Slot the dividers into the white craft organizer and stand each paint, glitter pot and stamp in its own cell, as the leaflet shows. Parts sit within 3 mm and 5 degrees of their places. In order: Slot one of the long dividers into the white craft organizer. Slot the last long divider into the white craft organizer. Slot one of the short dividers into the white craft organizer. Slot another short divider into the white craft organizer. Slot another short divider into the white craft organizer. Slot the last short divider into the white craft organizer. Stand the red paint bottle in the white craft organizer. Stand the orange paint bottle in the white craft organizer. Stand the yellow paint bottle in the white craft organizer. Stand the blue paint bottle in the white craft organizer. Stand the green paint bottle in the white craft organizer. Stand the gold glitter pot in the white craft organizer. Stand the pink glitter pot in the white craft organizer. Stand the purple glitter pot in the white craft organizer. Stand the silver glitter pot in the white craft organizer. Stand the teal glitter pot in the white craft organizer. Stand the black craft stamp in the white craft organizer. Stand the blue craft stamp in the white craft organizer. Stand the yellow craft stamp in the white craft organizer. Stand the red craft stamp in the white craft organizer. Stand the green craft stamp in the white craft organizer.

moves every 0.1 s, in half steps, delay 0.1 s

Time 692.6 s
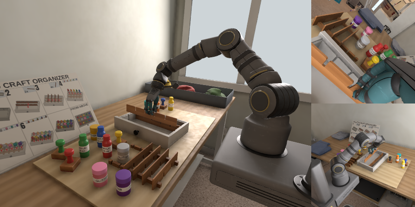C519 R497581441499600501442500419000t513534604i518544604m503546605e570502425

hold
R500498500
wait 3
R498502499500504500500
R501506498501510503500
R501510498503514504500
R501512498
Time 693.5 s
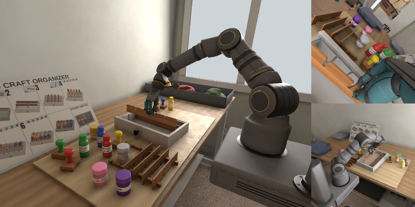C519 R497582441499600501440500420000t513534604i518544604m503546605e570501425

R500514500
R500516500
R502516501
R503514499
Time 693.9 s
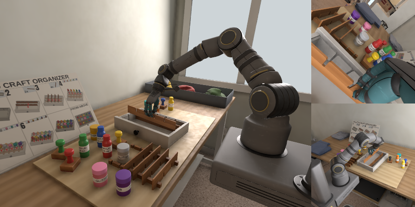C519 R497584441498600502437500423000t513534604i518544604m503546605e571501425

R503514499
R502514501
R500516500499500497500
R500516500
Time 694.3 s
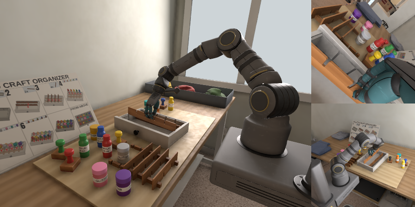C519 R498587441498600502437500423000t513534604i518544604m503546605e571502426

R498514499
R500510500498500499500
hold
hold
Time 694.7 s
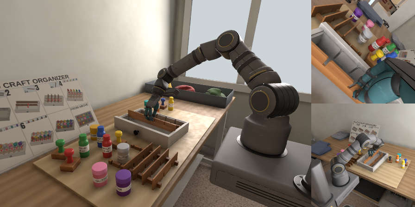C519 R497589441499600501437500422000t513534604i518544604m503546605e570503427

hold
R500502500
R499518502
R499536502
R499544502
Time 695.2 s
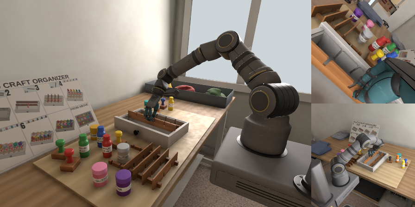C519 R497590441499600501437500422000t512534604i518544604m503546605e569504427

R500538500
R500524500
R500512500
hold
